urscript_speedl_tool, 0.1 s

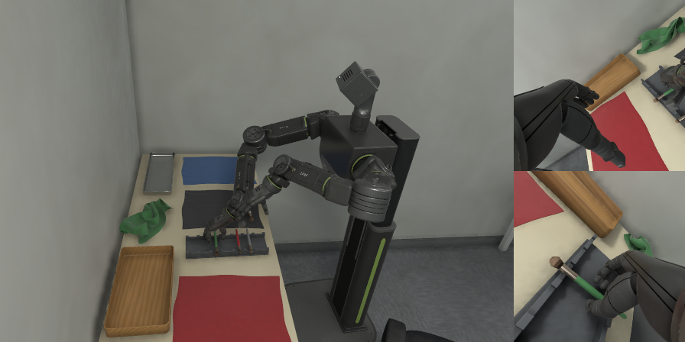R -85 1038 1150, 0 100 -1, -99 0 -15, 27, tips 12 20 104, 18 59 105, 3 59 105, -11 59 102, -24 61 91. L 42 780 1003, 0 100 0, 98 0 22, 81, tips 13 10 103, 18 -89 104, 3 -90 105, -11 -90 102, -24 -88 86. Base. Camera 1069, 4 52 85, 100 -7 0

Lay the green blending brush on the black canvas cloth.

speedl(in_tool([0.000, 0.000, 0.000, 0.00, 0.00, 0.00]), a=5) # right
rq_move(183) # right
set_thumb([0.000, 0.036, 0.000]) # right
set_index([0.000, -0.024, 0.002]) # right
set_middle([0.000, -0.032, 0.000]) # right
set_ring([0.000, -0.032, 0.000]) # right
set_little([0.010, -0.032, 0.000]) # right
speedl(in_tool([0.000, 0.000, 0.000, 0.00, 0.00, 0.00]), a=5) # left
rq_move(0) # left
set_thumb([0.000, 0.000, 0.000]) # left
set_index([0.000, 0.000, 0.000]) # left
set_middle([0.000, 0.000, 0.000]) # left
set_ring([0.000, 0.000, 0.000]) # left
set_little([0.000, 0.000, 0.000]) # left
set_base([0.000, 0.000, 0.00])
